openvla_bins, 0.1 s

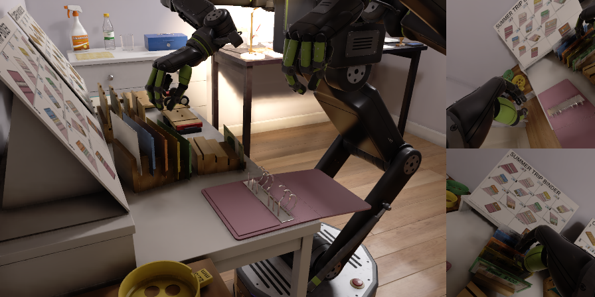R -126 -99 836, -22 95 20, -81 -6 -58, 8, tips 16 39 123, 22 63 126, 4 61 126, -10 40 66, -21 39 59. L 135 -106 610, 0 91 41, 90 -18 40, 11, tips 15 -34 124, 24 -60 125, 6 -61 125, -10 -40 66, -22 -39 59. Base. Camera 418, 0 -91 -41

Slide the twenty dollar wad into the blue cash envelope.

146 126 133 131 137 127 28 128 127 128 128 128 128 129 128 128 128 128 128 128 128 128 128 128 128 128 128 128 30 128 128 128 128 128 128 128 128 128 128 128 128 128 128 128 128 128 128
